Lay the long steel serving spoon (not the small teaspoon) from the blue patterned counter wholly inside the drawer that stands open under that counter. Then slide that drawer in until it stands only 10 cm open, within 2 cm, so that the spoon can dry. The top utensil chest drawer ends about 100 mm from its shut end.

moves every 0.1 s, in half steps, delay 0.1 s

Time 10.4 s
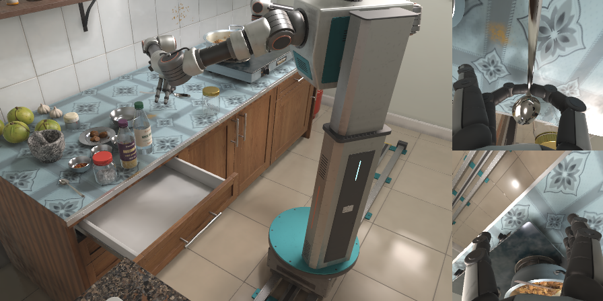C534 R537660708500600500405500469126t500425645i523574647m500574647r477574647e617611677 L436690640500600500535500594001t500513629i523408638m500494630r477408638e455626560

L555496436500520500500
L561498421501524498500
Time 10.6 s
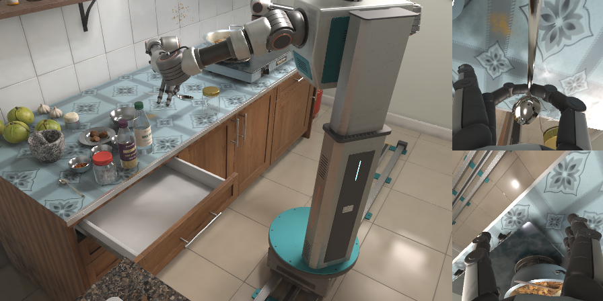C534 R537660708500600500405500469126t500425645i523574647m500574647r477574647e617611677 L441689635499600500541500591001t500513629i523408638m500494630r477408638e454624555

L562500413499524497500
L559500409499526497500
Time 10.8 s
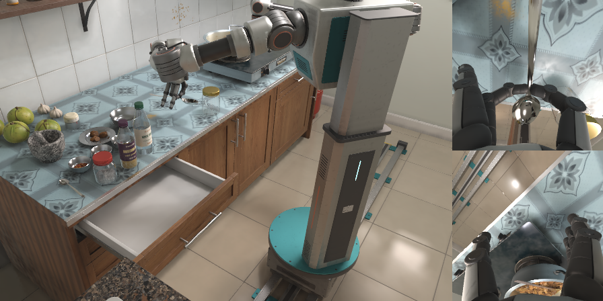C534 R537660708500600500405500469126t500425645i523574647m500574647r477574647e617611677 L448689626499600500549500587001t500513629i523408638m500494630r477408638e452618546

L554500405499528497500
L549502403499528497500
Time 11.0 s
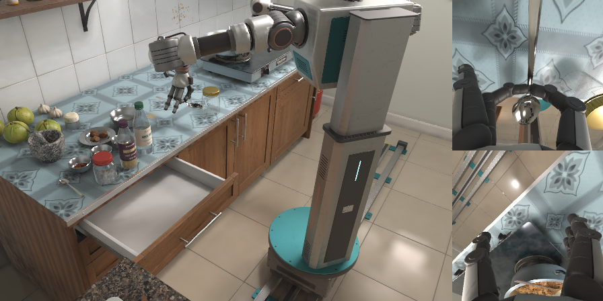C534 R537660708500600500405500469126t500425645i523574647m500574647r477574647e617611677 L454689616499600500558500582001t500513629i523408638m500494630r477408638e451607539

L543504401499530497500
L535506398501530498500
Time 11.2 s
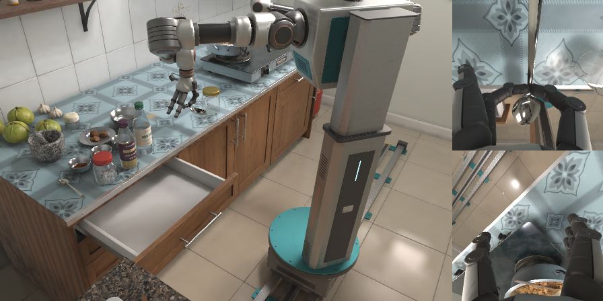C534 R537660708500600500405500469126t500425645i523574647m500574647r477574647e617611677 L460690605499600500566500575001t500513629i523408638m500494630r477408638e451591536

L528506395501530498500
L521508392499530497500
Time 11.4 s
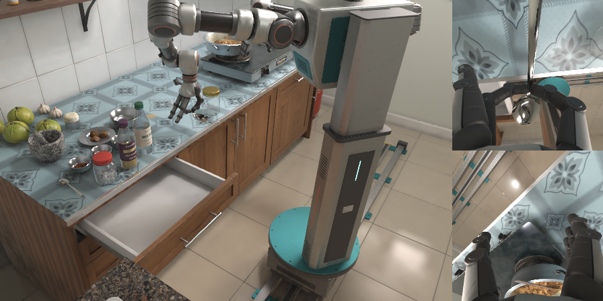C534 R537660708500600500405500469126t500425645i523574647m500574647r477574647e617611677 L463691594499600500574500567001t500513629i523408638m500494630r477408638e452576537

L514510392498530499500
L510512392498532499500
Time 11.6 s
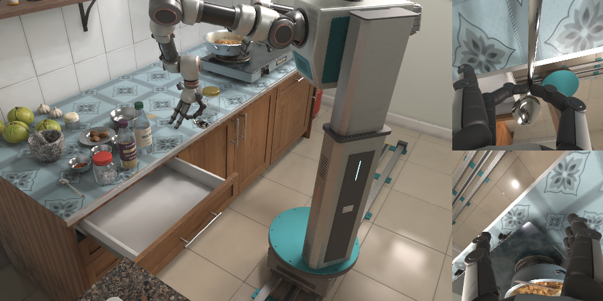C534 R537660708500600500405500469126t500425645i523574647m500574647r477574647e617611677 L466692583500600500581500558001t500513629i523408638m500494630r477408638e454567537

L505514393498532499500
L498516394500532500500
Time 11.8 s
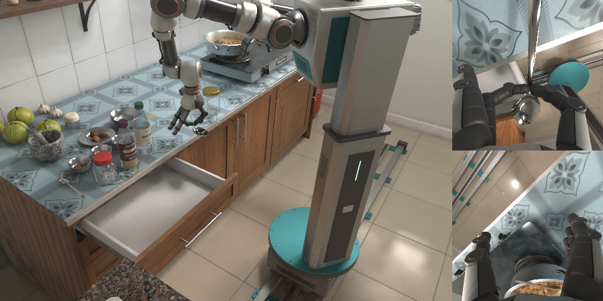C534 R537660708500600500405500469126t500425645i523574647m500574647r477574647e617611677 L467693571500600500588500548001t500513629i523408638m500494630r477408638e456561537

L494518395500534500500
L489520395498534499500
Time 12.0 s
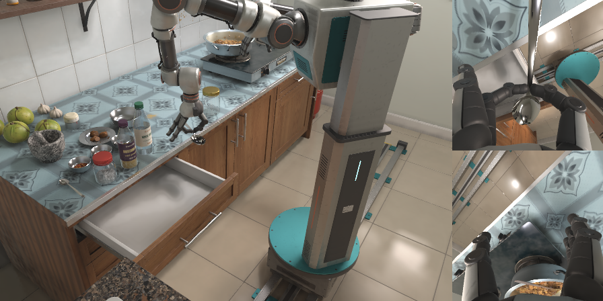C534 R537660708500600500405500469126t500425645i523574647m500574647r477574647e617611677 L467695559500600501593500536001t500513629i523408638m500494630r477408638e457558537

L485522395498534499500
L482524398500536500500
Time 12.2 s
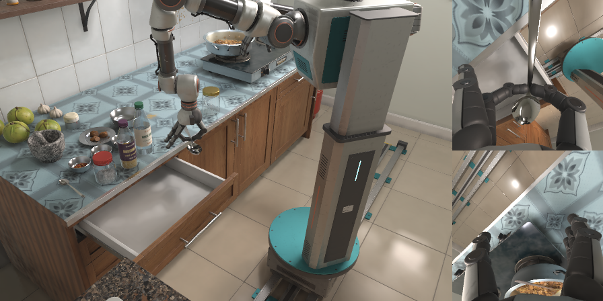C534 R537660708500600500405500469126t500425645i523574647m500574647r477574647e617611677 L466697548500600500597500524001t500513629i523408638m500494630r477408638e457557539

L478524401500536500500
L474526406498536499500
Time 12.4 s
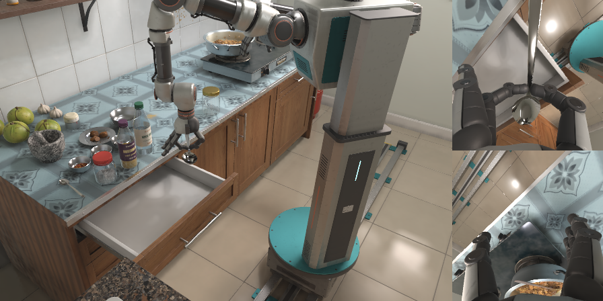C534 R537660708500600500405500469126t500425645i523574647m500574647r477574647e617611677 L464700537500600501600500510002t500513629i523408638m500494630r477408638e456559542

L474528413497536501500e493536474
L473530421499536502500
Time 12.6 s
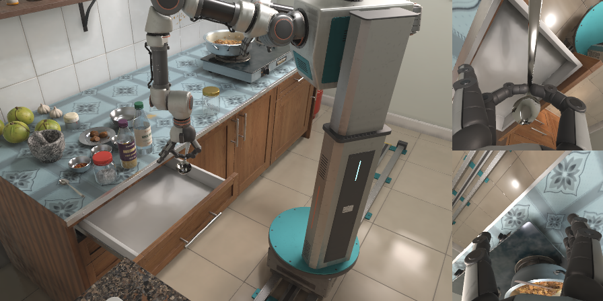C534 R537660708500600500405500469126t500425645i523574647m500574647r477574647e617611677 L461703526501600500600499496002t500513629i523408638m500494630r477408638e454563543

L473530427500536500500
L474532434498538499500
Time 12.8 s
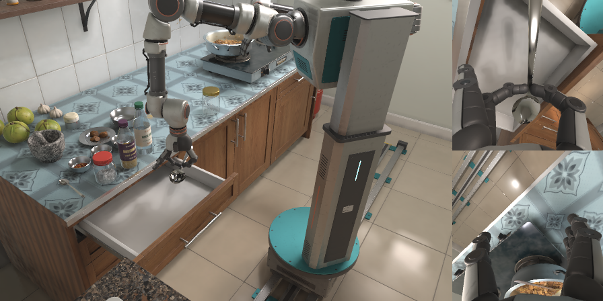C534 R537660708500600500405500469126t500425645i523574647m500574647r477574647e617611677 L458707518500600501598500482002t500513629i523408638m500494630r477408638e453567538

L476534446497536501500
L477546455499528502500
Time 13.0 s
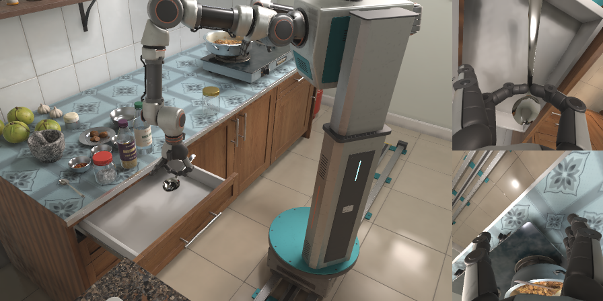C534 R537660708500600500405500469126t500425645i523574647m500574647r477574647e617611677 L456710511501600500595499468002t500513629i523408638m500494630r477408638e453571537

L478564457499518502500
L486584471499508502500
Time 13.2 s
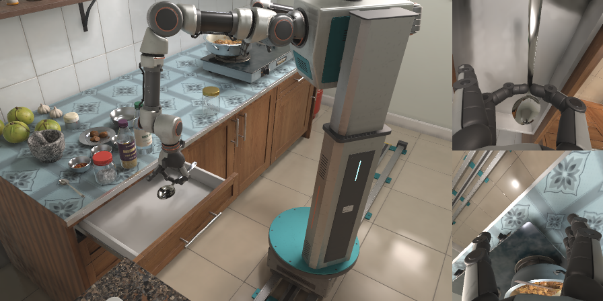C534 R537660708500600500405500469126t500425645i523574647m500574647r477574647e617611677 L453716506501600500591500459002t500513629i523408638m500494630r477408638e452577534

L494596489
L498588499
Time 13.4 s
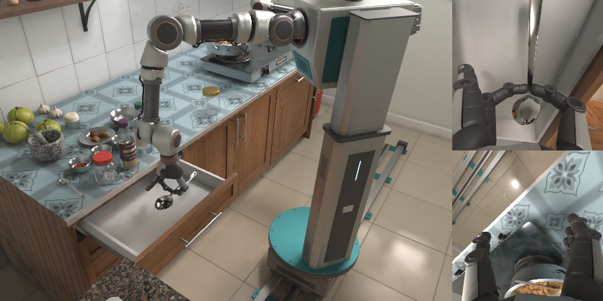C534 R537660708500600500405500469126t500425645i523574647m500574647r477574647e617611677 L452726503501600500590500457002t500513629i523408638m500494630r477408638e452586532

L499570504
L499554504
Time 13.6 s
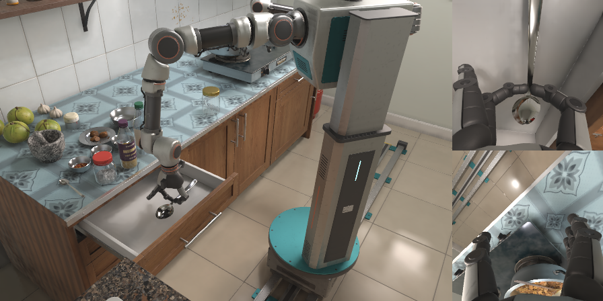C534 R537660708500600500405500469126t500425645i523574647m500574647r477574647e617611677 L452735503501600500590500457002t500513629i523408638m500494630r477408638e453596529

L499542502
L499526502
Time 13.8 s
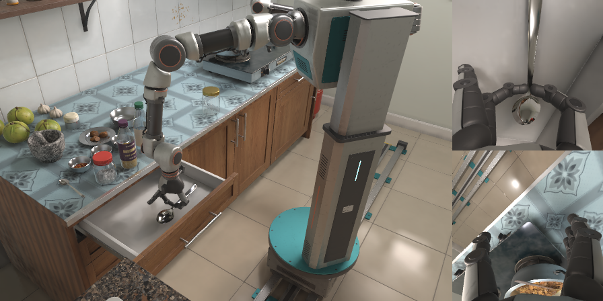C534 R537660708500600500405500469126t500425645i523574647m500574647r477574647e617611677 L452740503500600500590500457002t500513629i523408638m500494630r477408638e453602528

L499510502
hold
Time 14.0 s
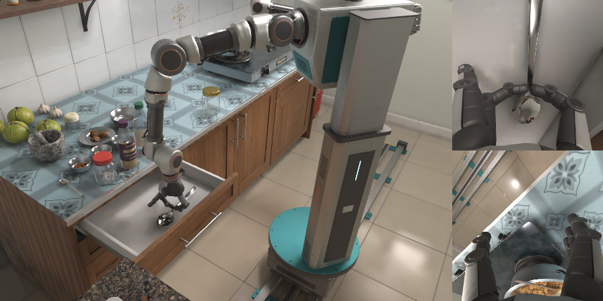C534 R537660708500600500405500469126t500425645i523574647m500574647r477574647e617611677 L452743503500600500590500457002t500513628i523408638m500493630r477408638e454604528

hold
Lm500503499
Lt500499500i500499499m500501500r500499499
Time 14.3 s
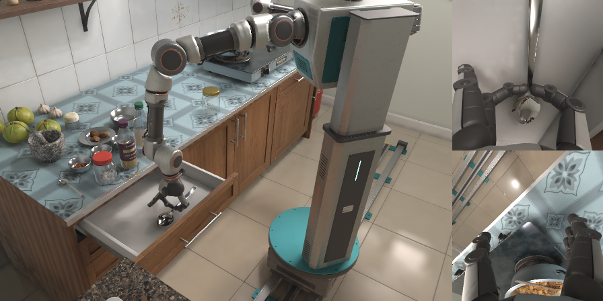C534 R537660708500600500405500469126t500425645i523574647m500574647r477574647e617611677 L452743503500600500590500457002t500513628i523408638m500493630r477408638e454605528

Lt500501500i500499500m500499500r500499500
hold
Lt500502500i500499499m500498500r500499499
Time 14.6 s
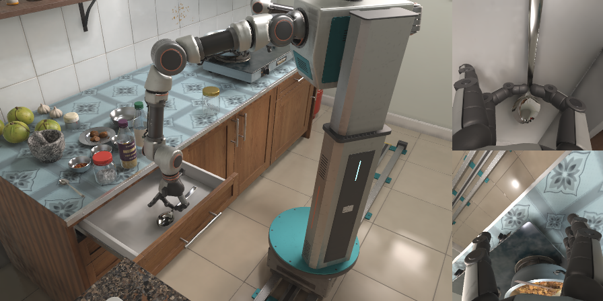C534 R537660708500600500405500469126t500425645i523574647m500574647r477574647e617611677 L452742503500600500591500457002t500513629i523409639m500493630r477409639e454604528

Lt500503500m500497500
Lt500505500m500495500
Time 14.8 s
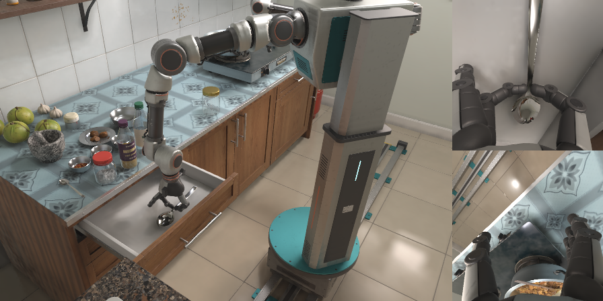C534 R537660708500600500405500469126t500425645i523574647m500574647r477574647e617611677 L452743503500600500591500457003t500514628i523408638m500492630r477408638e454605528

Lt500509501i500495496m500489501r500495496
Lt500506500i500492494r500492494
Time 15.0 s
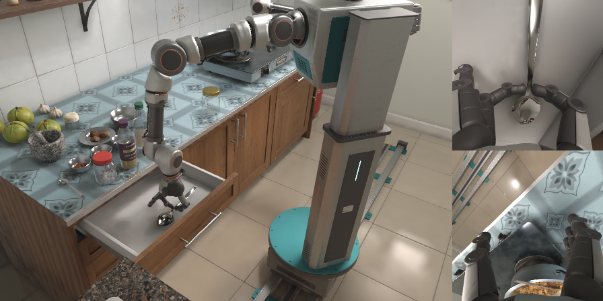C534 R537660708500600500405500469126t500425645i523574647m500574647r477574647e617611677 L452743503500600500591500457008t500516628i523408638m500490630r477408638e454605528

Li500492493r500492493
Li500494495r500494495
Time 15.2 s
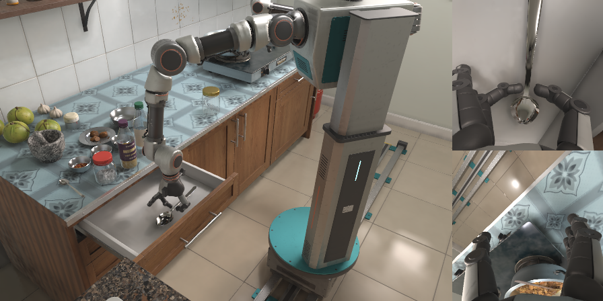C534 R537660708500600500405500469126t500425645i523574647m500574647r477574647e617611677 L452743503500600500591500457019t500520629i523404635m500484630r477404635e454605528

Lr500497497
Li500496496m500499500
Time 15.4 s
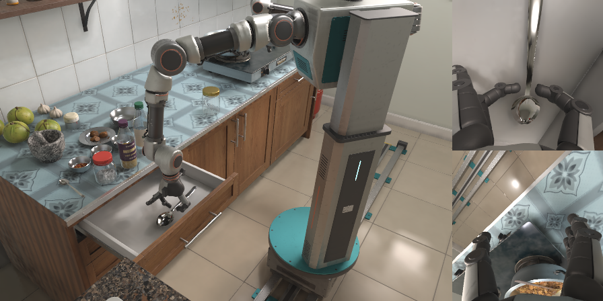C534 R537660708500600500405500469126t500425645i523574647m500574647r477574647e617611677 L452743503500600500591500457022t500521628i523401632m500481631r477401632e454605528

L500486500501502498500t500500501
L500466500503502497500
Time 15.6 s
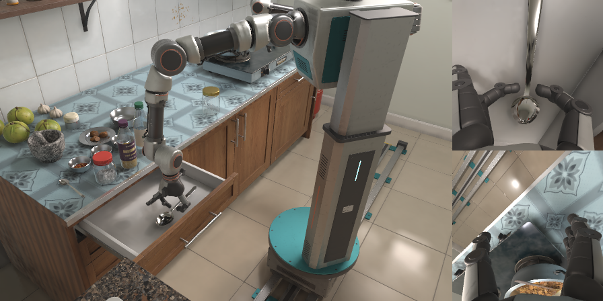C534 R537660708500600500405500469126t500425645i523574647m500574647r477574647e617611677 L452743503500600500591500457023t500522628i523401632m500481631r477401633e454605528

L498442499506502496500i500498498
L501422498508504495500r500497497
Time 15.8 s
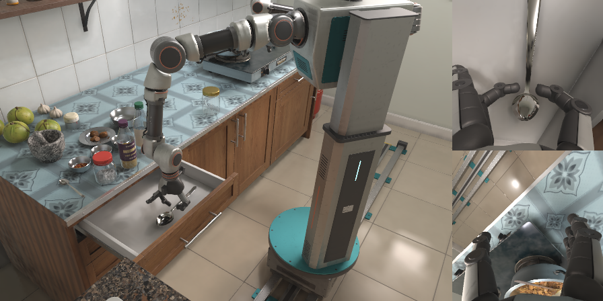C534 R537660708500600500405500469126t500425645i523574647m500574647r477574647e617611677 L452739503501600501590500457024t500522629i523401632m500480631r477401632e453601528

L507410492510506495500
L517408483511506494500i500498498
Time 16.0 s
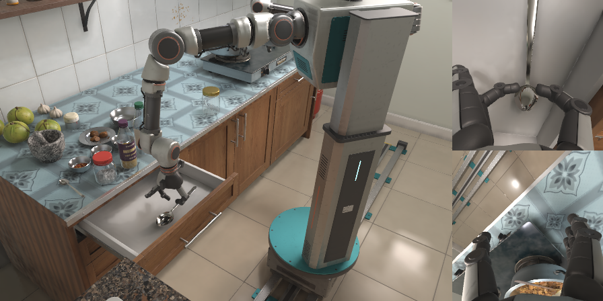C534 R537660708500600500405500469126t500425645i523574647m500574647r477574647e617611677 L452731503502600504589499455024t500521629i523402633m500480631r477401632e452594530

L535428464511506494500r500497498
L558458445512506492500i500495496
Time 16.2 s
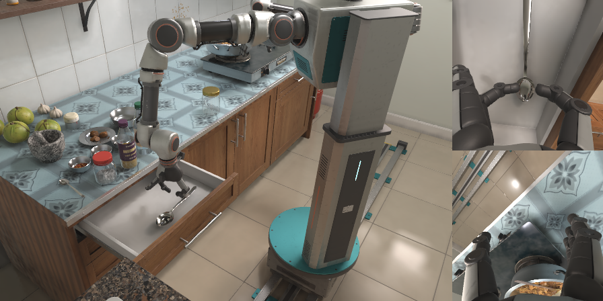C534 R537660708500600500405500469126t500425645i523574647m500574647r477574647e617611677 L454721502504600507588500453024t500521629i523402634m500480631r477402633e452587531

L571484433512506492500r500496496
L574496430511506494500
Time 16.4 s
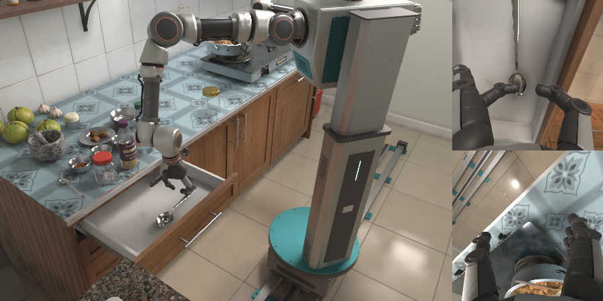C534 R537660708500600500405500469126t500425645i523574647m500574647r477574647e617611677 L460716496507599511587499451024t500521629i523403634m500480631r477400632e452586531

L576500431511506494500
L576500431509506493500i500498498
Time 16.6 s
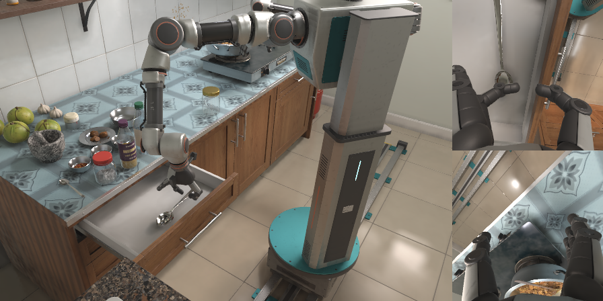C534 R537660708500600500405500469126t500425645i523574647m500574647r477574647e617611677 L468715489510598515586500449024t500521629i523399631m500480631r477399630e453591528

L578500432509506493500
L576500431511506494500
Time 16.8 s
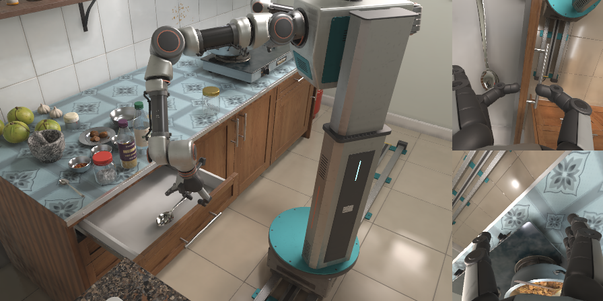C534 R537660708500600500405500469126t500425645i523574647m500574647r477574647e617611677 L477715482512597519585499447024t500521629i523399630m500480631r477398629e454597525

L576504431511506494500i500497498
L576508431509506493500
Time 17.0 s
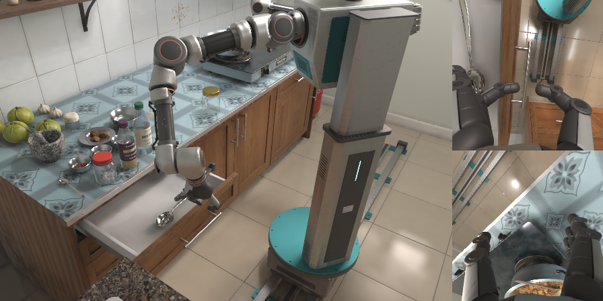C534 R537660708500600500405500469126t500425645i523574647m500574647r477574647e617611677 L485715474515596523584500445024t500521629i523400631m500480631r477398629e457605521

L563528443506504496500i500498498
L544556459505502498500
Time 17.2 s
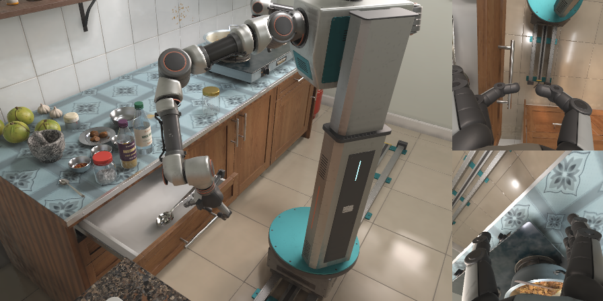C534 R537660708500600500405500469126t500425645i523574647m500574647r477574647e617611677 L494716467518595526582500443024t500521629i523398630m500480631r477398629e461612516

L523568479
L507560494
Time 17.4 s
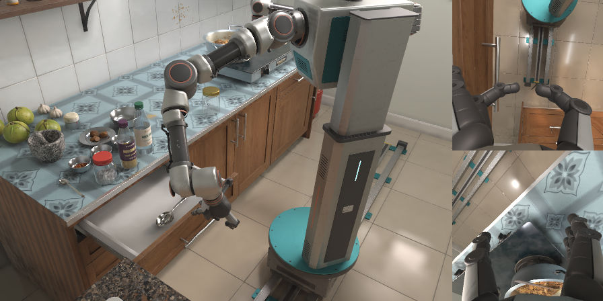C534 R537660708500600500405500469126t500425645i523574647m500574647r477574647e617611677 L499722462519594528582500442024t500521629i523397629m500480631r477398629e466620511

L497536503
L499514504
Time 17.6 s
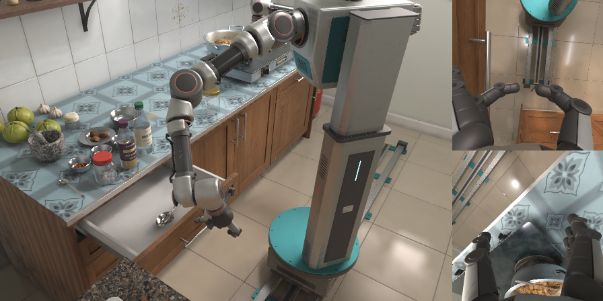C534 R537660708500600500405500469126t500425645i523574647m500574647r477574647e617611677 L500728461520594529582500442024t500521629i523397629m500480631r477398629e469625509

hold
hold
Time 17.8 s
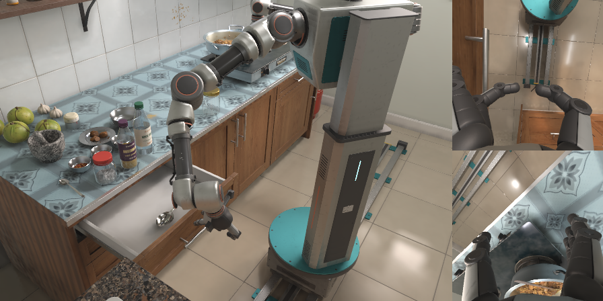C534 R537660708500600500405500469126t500425645i523574647m500574647r477574647e617611677 L500730462520594528582500442024t500521629i523397629m500480631r477398629e470625509

L498500499
hold
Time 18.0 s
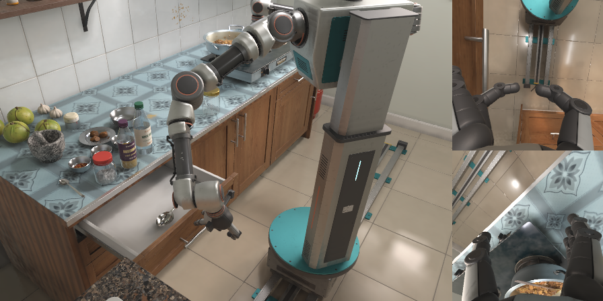C534 R537660708500600500405500469126t500425645i523574647m500574647r477574647e617611677 L500730462520594528582500442024t500521629i523397629m500480631r477398629e470625509

hold
L491500507
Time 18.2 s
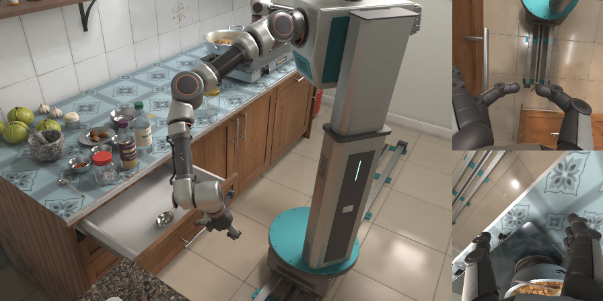C534 R537660708500600500405500469126t500425645i523574647m500574647r477574647e617611677 L500730462520594528582500442024t500521629i523397629m500480631r477398629e470625509

L476500518
L459500529
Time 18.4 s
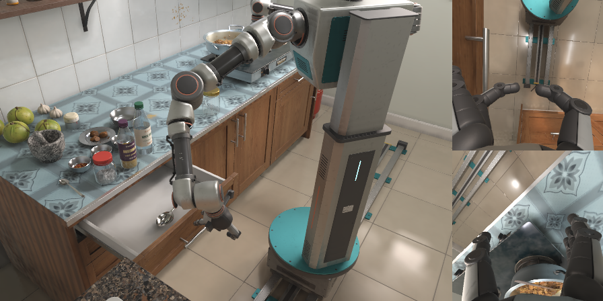C534 R537660708500600500405500469126t500425645i523574647m500574647r477574647e617611677 L499730462519594528582500442024t500521629i523397629m500480631r477398629e469625510

L449500538
L433502551r500499500
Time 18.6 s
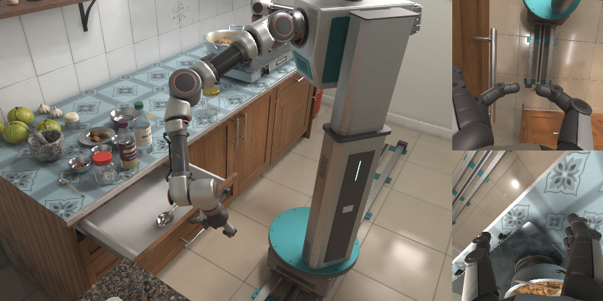C534 R537660708500600500405500469126t500425645i523574647m500574647r477574647e616611677 L495730465520594528582500442024t500521629i523400631m500480631r477400631e467623511

L422502558i500496496
L416502562i500495496r500497498
